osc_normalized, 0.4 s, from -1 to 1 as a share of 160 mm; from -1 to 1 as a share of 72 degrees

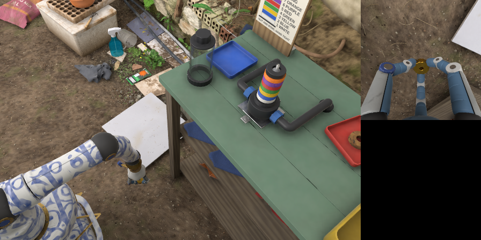R 499 107 116, 1 0 -100, 100 6 1, 26, tips 0 -19 146, 18 11 146, -19 11 146. Base. Camera 349 -501 1499, 32 48 -82, 84 -55 0

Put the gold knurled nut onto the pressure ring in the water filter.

[-0.004, 0.000, 0.009, 0.000, 0.000, 0.000, 0.85, 0.000, 0.000, 0.000, 0.000, 0.000, 0.000, 0.000, 0.000, 0.000, 0.000, 0.000, 0.000]
